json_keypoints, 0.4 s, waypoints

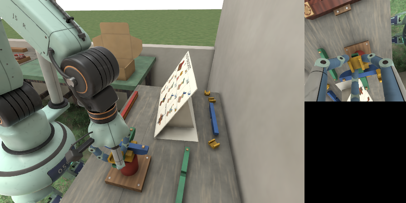R 345 -58 166, 1 0 -100, -68 73 -1, 34, tips 0 -25 146, 22 12 146, -22 12 146. Base. Camera 513 -277 527, -22 79 -57, 97 25 -3
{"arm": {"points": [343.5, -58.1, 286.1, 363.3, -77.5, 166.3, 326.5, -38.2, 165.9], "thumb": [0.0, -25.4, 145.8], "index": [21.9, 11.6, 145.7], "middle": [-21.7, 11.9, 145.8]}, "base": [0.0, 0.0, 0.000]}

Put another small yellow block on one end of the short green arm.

{"arm": {"points": [343.5, -57.9, 282.5, 358.1, -71.9, 162.6, 331.7, -43.6, 162.4], "thumb": [0.0, -19.5, 143.8], "index": [16.2, 7.4, 143.7], "middle": [-15.7, 7.2, 143.4]}, "base": [0.0, 0.1, 0.000]}
